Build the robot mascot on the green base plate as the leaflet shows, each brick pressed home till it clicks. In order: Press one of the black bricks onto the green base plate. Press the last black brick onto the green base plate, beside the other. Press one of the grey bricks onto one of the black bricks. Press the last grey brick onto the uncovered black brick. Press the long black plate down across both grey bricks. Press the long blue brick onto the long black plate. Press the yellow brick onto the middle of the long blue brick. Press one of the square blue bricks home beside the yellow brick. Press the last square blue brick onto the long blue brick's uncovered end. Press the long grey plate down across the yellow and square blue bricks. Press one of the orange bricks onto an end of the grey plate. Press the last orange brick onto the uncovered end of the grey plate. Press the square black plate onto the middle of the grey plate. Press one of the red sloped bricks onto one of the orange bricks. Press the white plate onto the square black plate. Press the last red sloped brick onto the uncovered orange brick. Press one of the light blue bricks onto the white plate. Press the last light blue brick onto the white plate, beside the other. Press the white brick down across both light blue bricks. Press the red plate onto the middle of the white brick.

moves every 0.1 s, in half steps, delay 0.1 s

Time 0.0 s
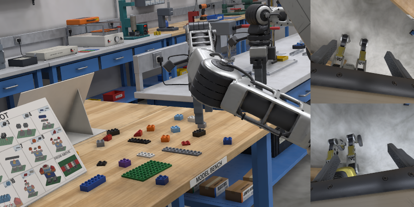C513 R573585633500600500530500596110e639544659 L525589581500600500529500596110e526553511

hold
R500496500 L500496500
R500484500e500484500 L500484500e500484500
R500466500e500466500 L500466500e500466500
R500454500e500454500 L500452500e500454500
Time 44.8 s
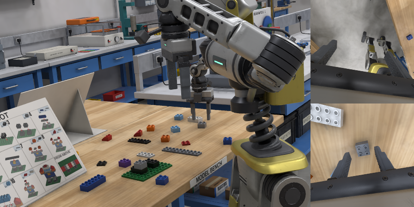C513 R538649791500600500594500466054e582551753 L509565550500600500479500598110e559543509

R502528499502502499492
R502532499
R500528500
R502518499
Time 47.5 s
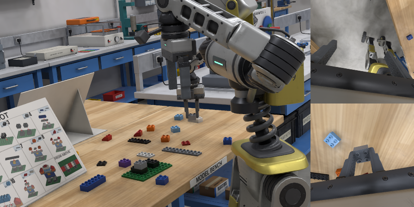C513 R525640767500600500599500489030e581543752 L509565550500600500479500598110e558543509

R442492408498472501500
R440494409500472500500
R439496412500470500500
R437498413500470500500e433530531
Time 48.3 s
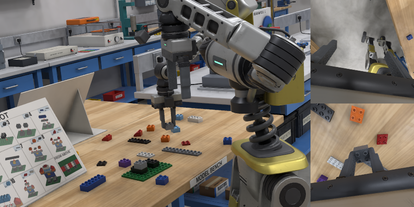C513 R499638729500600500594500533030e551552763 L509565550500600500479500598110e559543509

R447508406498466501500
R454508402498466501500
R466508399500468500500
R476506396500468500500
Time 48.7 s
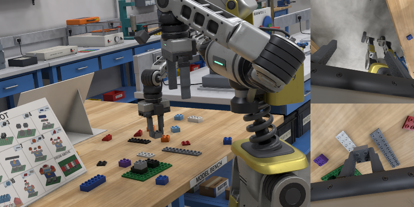C513 R488640709500600500583500555030e528563761 L509565550500600500479500598110e559543509

R484506394500470500500
R493510394498472501500
R497516399498474501500e408542443
R504522411500478500500
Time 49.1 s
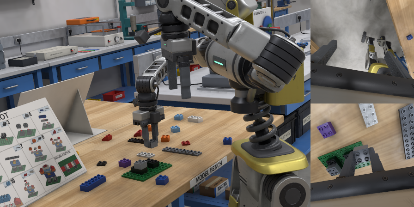C513 R485641689500600500571500570030e512572754 L509565550500600500479500598110e559543509

R502524445500486500500
R502526477
R500518496
R500508500
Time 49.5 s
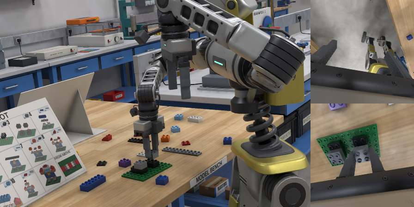C513 R485646676500600500563500578030e500578745 L509565550500600500479500598110e559543509

R500502500
hold
hold
R500502500
R497506499
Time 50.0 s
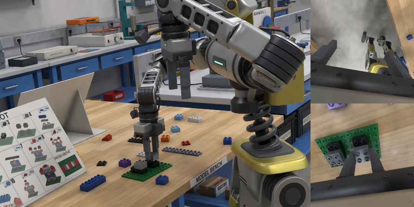C513 R485647676500600500563500578030e500578745 L509565550500600500479500598110e559543509

R497508499
R500508500
R501512502
R501518502
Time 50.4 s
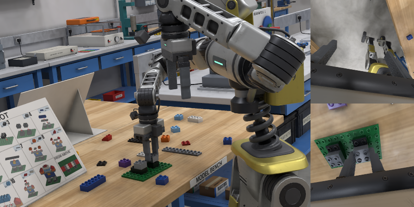C513 R485648676500600500563500578030e500579745 L509565550500600500479500598110e559543509

R501518502
hold
hold
R501508502
R500502500500500500524
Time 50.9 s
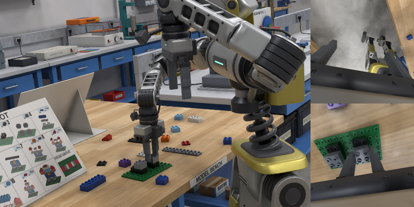C513 R485649676500600500563500578030e500579745 L509565550500600500479500598110e559543509

hold
R500500500
hold
R500496500
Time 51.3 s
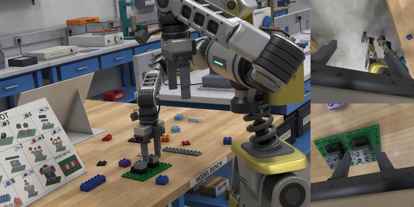C513 R485649676500600500563500578054e500579745 L509565550500600500479500598110e559543509

R500486500
R499472503
R499456516
R494446534500498500500
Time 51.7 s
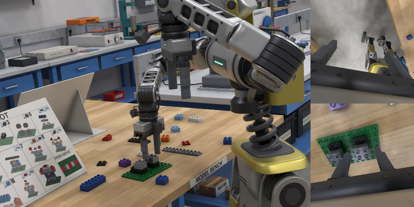C513 R485645677500600500563500578054e500578745 L509565550500600500479500598110e559543509

R489458563500496500500
R486476589500496500500
R486488603500496500500
R484494604502496499500
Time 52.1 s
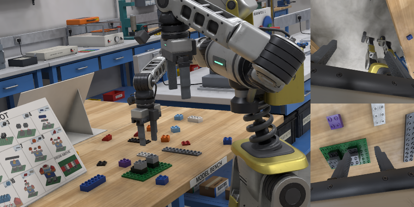C513 R483637691499600500561501579054e511571754 L509565550500600500479500598110e559543509

R483498602502496499500
R483500602
R483504602500498500500
R481510603500496500500
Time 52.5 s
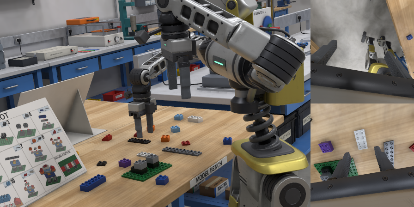C513 R479637716500600500559500581054e531562762 L509565550500600500479500598110e559543509

R480518601
R482524600
R481528598500498500500
R480530596500496500500e505502502
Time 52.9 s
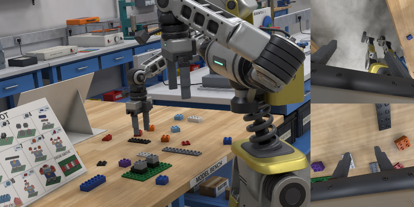C513 R475641735500600500558500582054e536559763 L509565550500600500479500598110e559543509

R482532591e498508501
R484530581503498501500e491510500
R487522560503498501500
R492514537
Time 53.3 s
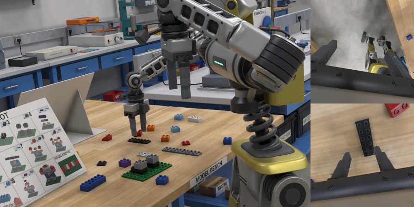C513 R472648753500600500556500583054e535560763 L509565550500600500479500598110e559543509

R497506517
R501502506
hold
R500500500
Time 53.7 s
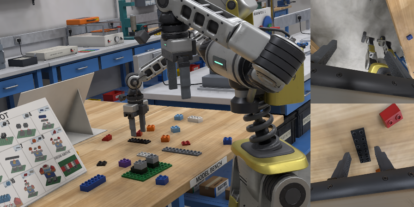C513 R471649757500600500556500583054e535561762 L509565550500600500479500598110e559543509

R500502500500500500494
R500508500
R500516500
R500526500
